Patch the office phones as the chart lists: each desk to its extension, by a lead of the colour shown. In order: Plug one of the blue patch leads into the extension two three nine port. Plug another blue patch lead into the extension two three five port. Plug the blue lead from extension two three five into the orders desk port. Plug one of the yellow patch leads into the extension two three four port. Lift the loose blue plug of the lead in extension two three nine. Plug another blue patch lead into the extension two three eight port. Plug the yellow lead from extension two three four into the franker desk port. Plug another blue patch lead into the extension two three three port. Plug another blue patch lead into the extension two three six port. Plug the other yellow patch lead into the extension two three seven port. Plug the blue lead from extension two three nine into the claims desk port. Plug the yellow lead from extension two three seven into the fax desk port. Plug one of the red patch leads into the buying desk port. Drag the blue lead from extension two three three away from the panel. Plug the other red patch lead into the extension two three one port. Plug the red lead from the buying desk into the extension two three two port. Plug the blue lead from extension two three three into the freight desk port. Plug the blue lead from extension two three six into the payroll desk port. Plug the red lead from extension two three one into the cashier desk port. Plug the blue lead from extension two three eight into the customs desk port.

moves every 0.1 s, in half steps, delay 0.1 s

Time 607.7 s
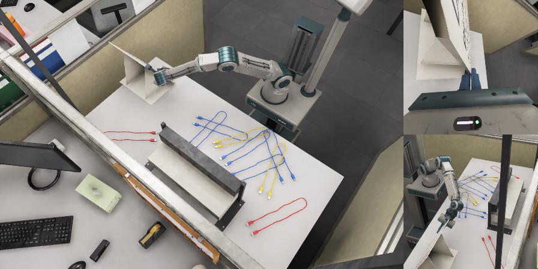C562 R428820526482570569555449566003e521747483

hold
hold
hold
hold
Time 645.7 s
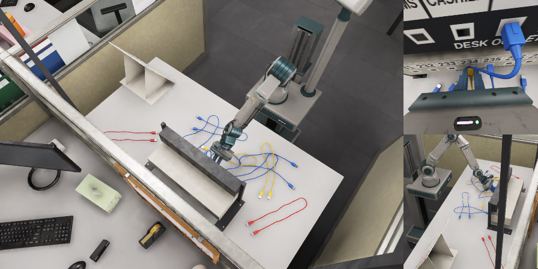C562 R501837384455571447423499564013e575728446

R502502501501500498510
R502502501501500498506
hold
hold
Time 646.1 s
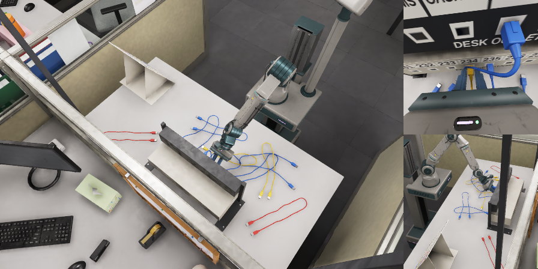C562 R501838384455572447423500564019e575728446

R500500500
R502500501e509502494
R502500504e510500495
R505500503e508500498
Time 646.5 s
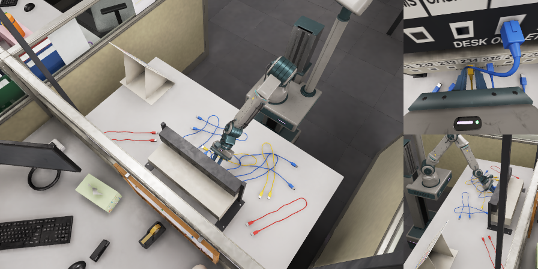C562 R501838384455572447423500564019e576728446

R502500504e503498502
Re502500501
hold
hold
R500500500500500500481
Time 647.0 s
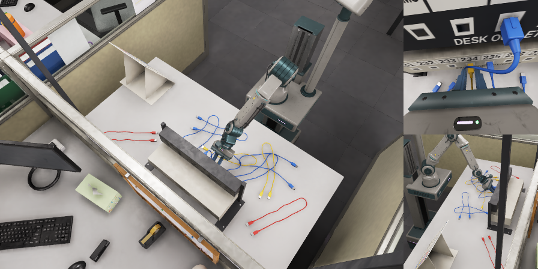C562 R502838385455572447423500564019e577728446

hold
hold
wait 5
R499502497
R496502495
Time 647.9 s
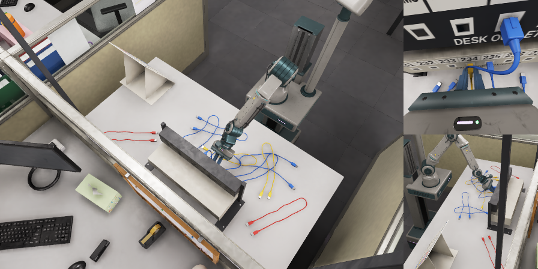C562 R502838385455572447423500564013e577728446

R494504491
R491504487
R490504486
R491504487
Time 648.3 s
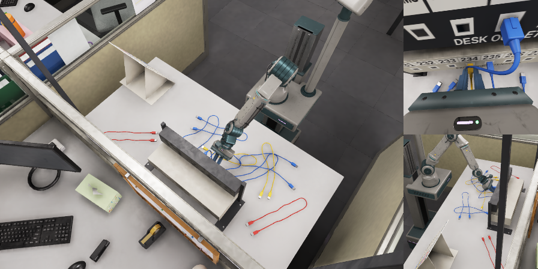C562 R502838385455572447423499564013e576728446

R496502495
R500502500
hold
R500500500
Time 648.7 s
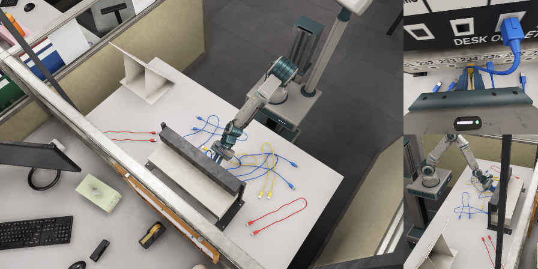C562 R502838385455572447423500564013e577728446

hold
hold
R502500501
R503500502
R505500503
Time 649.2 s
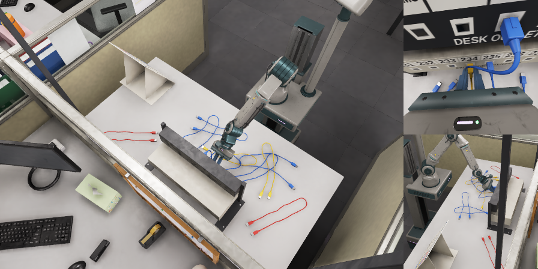C562 R502838385455572447423500564013e577728446

hold
hold
R504500505500500500515
hold
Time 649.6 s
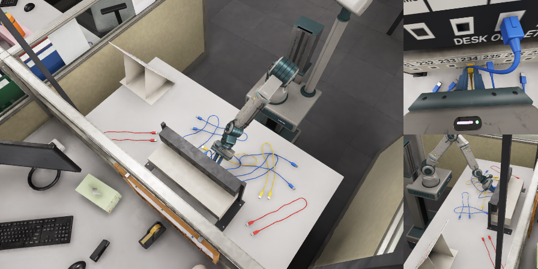C562 R502838385455572447423499564013e577728446

hold
hold
R498502499
hold
R507492507
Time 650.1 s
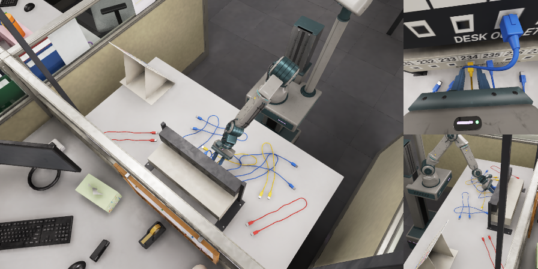C562 R503838386455572447423500564027e578728446

R519478522
R532462539
R543454551
R551454561
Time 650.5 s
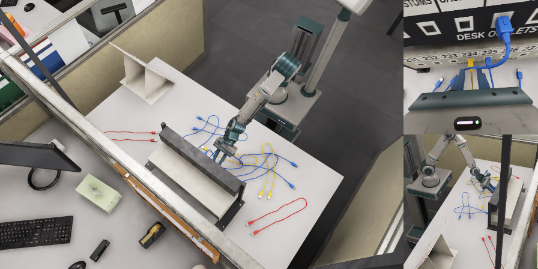C562 R505835388455572447423500564028e581724451

R558458568
R544466576503500499500
R517474582505504496500
R472488570507508493500e482482555
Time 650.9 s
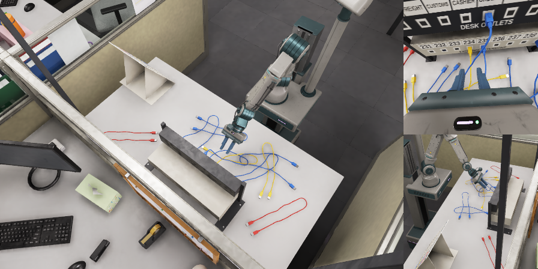C562 R517825403455572447423499564028e588714467

R429502547508510491500e455500514
R403514528511510490500e438512486
R399518521510510492500e432518480
R402516520508510491500e441524470
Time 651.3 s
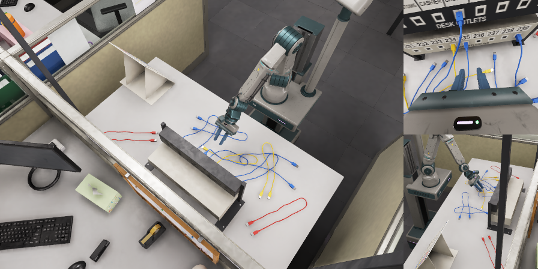C562 R505825414456577454428500569028e581713472

R399518521508510491500e451532450
R396524521509512489500
R408540515508510491500
R426558505504508493500
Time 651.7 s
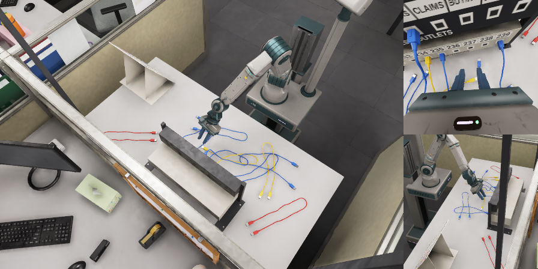C562 R487828418458582461432500573028e569720463

R450572492502504497500
R472576484
R485568483
R491554487
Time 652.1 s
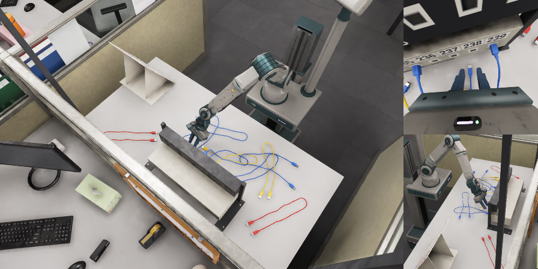C562 R473840418460585466435500576028e558730453

R495530492
hold
hold
hold
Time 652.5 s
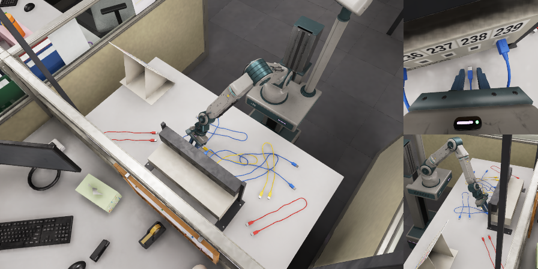C562 R471850416460585466435500576028e553735451

R506516502500504500500
R512532503502506501500
R511542502
R504536500500502500500
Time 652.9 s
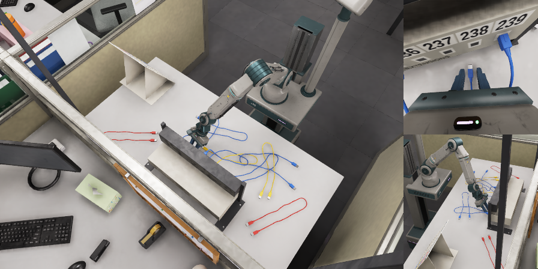C562 R473853417459585467437500578028e552736450

R500522500
hold
R500500500
hold
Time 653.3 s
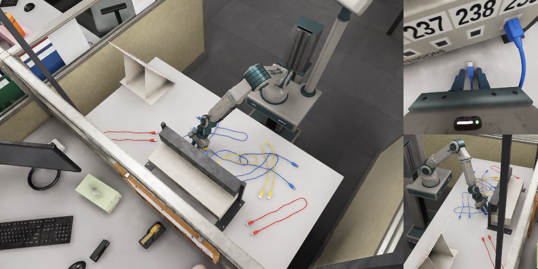C562 R473858416459585467438500578028e551739447

R500500500500500500472
hold
hold
hold
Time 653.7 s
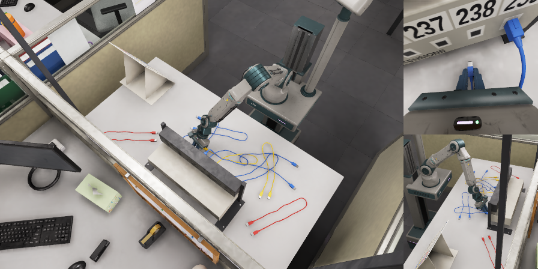C562 R473858416458585467438500578013e551739447

R500496500
R500476500
R500450500
R500424500
R499408502
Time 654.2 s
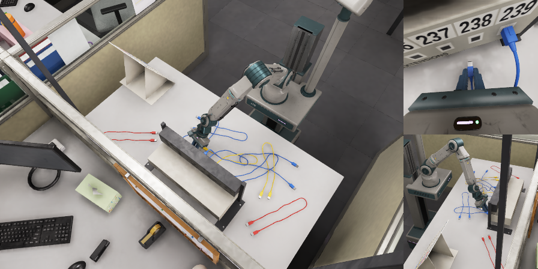C562 R473855416458585467438500578013e552735451

R497402508500502500500
R495408516500506500500
R486440541500520500500
R473478568501532498500
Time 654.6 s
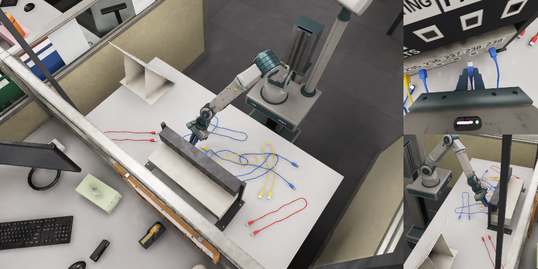C562 R473836417458585467439500579013e562727455

R468510584501538498500
R466524587500538500500
R468532587502538501500
R468532587500540500500
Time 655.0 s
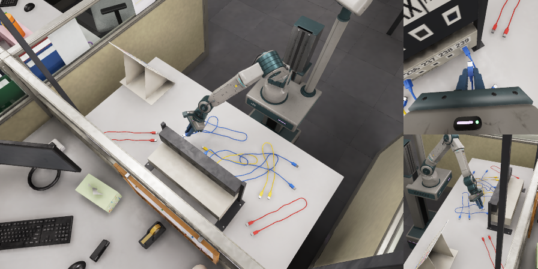C562 R467833433452585479460500592013e563727454

R471532586500540500500
R470532588500540500500
R470532588501538498500
R471532586501538498500
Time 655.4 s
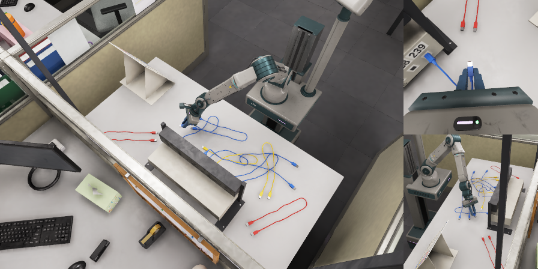C562 R460839451447585493488501599013e558732451

R471532586502538501500
R472534584502538501500e460540484
R476546570500532500500e456542491
R483556553500524500500e453540499
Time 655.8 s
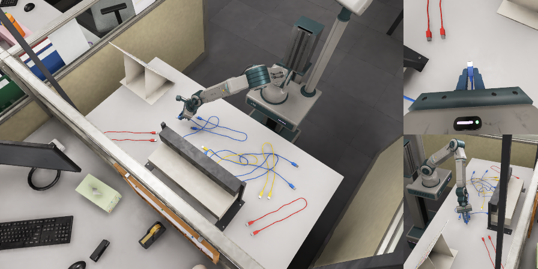C562 R455846469448585508514500599013e551740447

R491556530500514500500
R497546512
R501528503
hold
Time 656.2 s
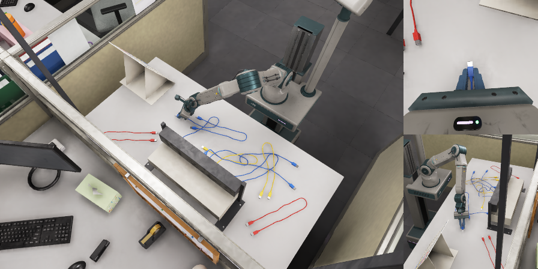C562 R452857476449585514526500597013e542746448

hold
hold
Re492492516
Re488484530
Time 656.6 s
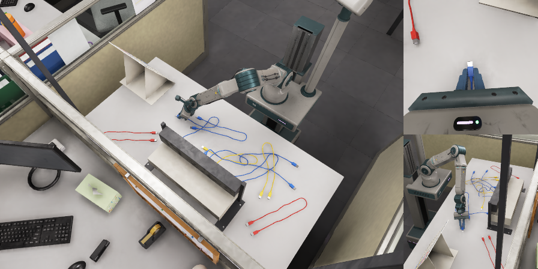C562 R452857476448585514526500597013e541746449

R501506498e487484535
Re489488529
hold
hold
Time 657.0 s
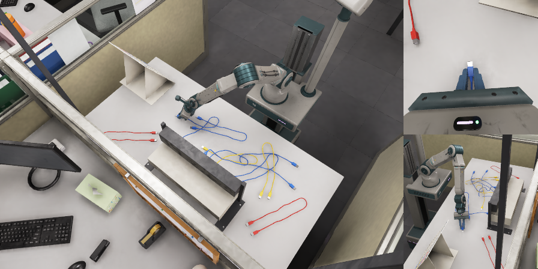C562 R452857476448585514526500597013e540742454

hold
R501506498500500500515
hold
hold
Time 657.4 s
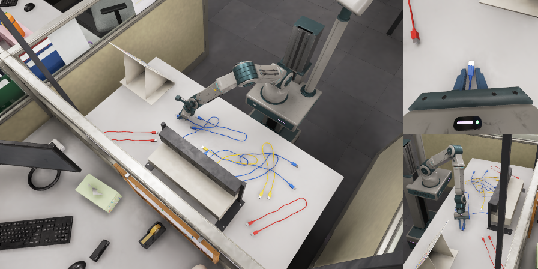C562 R452858476448584514526500597027e539742455

R501504503
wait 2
R506500502
R522490500
R540476493e536474492
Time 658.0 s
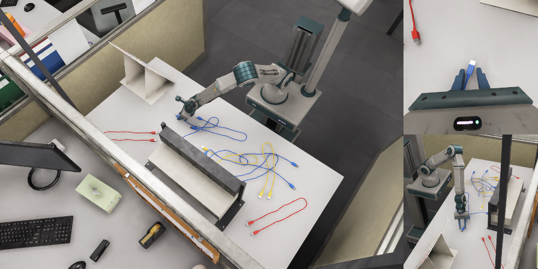C562 R452858476448584514526500597027e540742455

R553460484e558466480
R560452481e575470465
R558446483501500498500e585476457
R554446487e585486452
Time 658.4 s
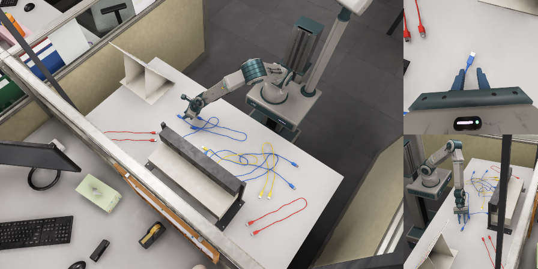C562 R460852474448585513526501597028e550735452

R541456491e572496458
R528470494e549500472
R511486498e523500486
Re506502494
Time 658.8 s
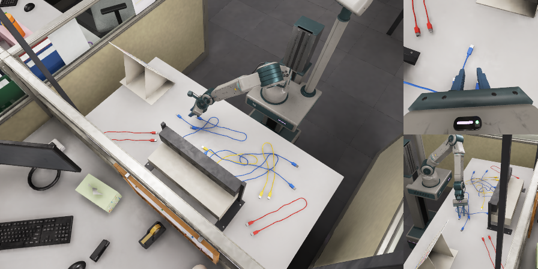C562 R471841471449585514526500597028e565733445

hold
R500500500
hold
R499500497499498502500
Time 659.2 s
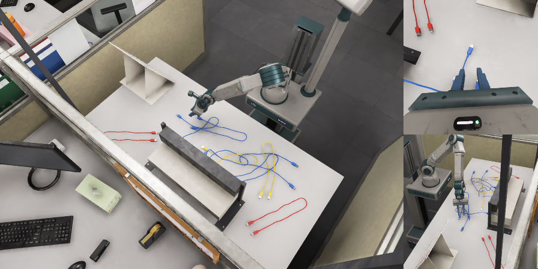C562 R471841471449585514526500597028e565733444

R495502492e496498502
R493502486498498503500e498502499
R489504476496496507500e498502499
R487502475496496510500e497498505
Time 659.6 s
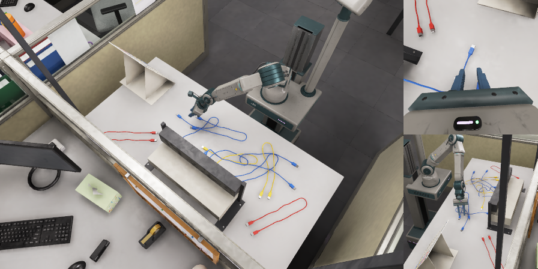C562 R471841470448584513525501597028e565733445

R487502475497496508500e493496507
R489504472497498508500e492496509
R492506476499500509500e492496509
R497506479e494496510
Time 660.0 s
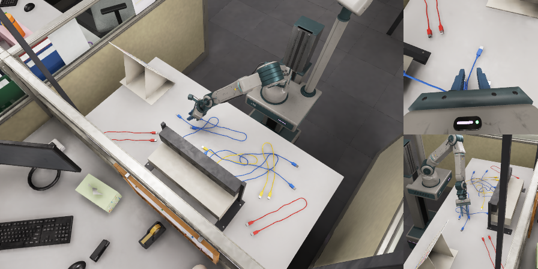C562 R468842465443582509522504597028e564733446

R501508479502502504500e494496510
R507512481502502501500
R514514485502504497500
R519516486503504495500e492494512
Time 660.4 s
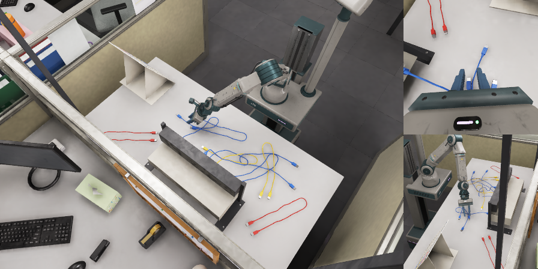C562 R468843460440579511523505597028e563732448

R520516487503504492500e496496507
R524518485502502489500e496500502
R523516486502502489500
R521514490501502491500
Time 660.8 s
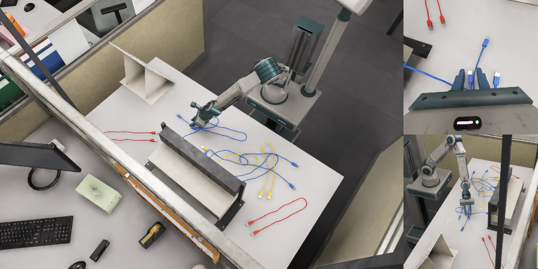C562 R472847457444581514526502597028e561731449

R517510492500502493500
R512506493
hold
Re501502498
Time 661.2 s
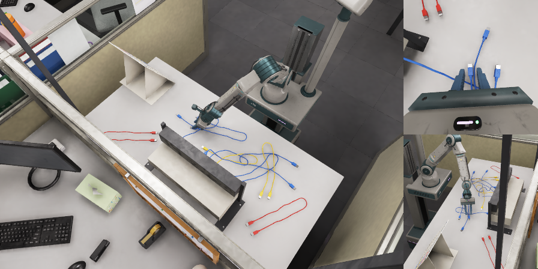C562 R476849455449585515527500596028e561731451

hold
hold
R482504505498500492490
R463506510495500485500
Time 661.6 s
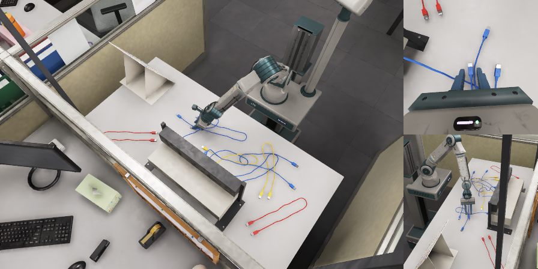C562 R476849455449585515527500596028e561731450

R447506516495500482500
R452508512494500484500
R465516506494500487500
R477524507496500491500
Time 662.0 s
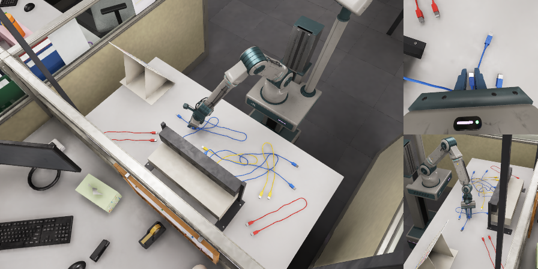C562 R467851457458590512528500596018e546730465

R489528502
R497528501
hold
R500506500
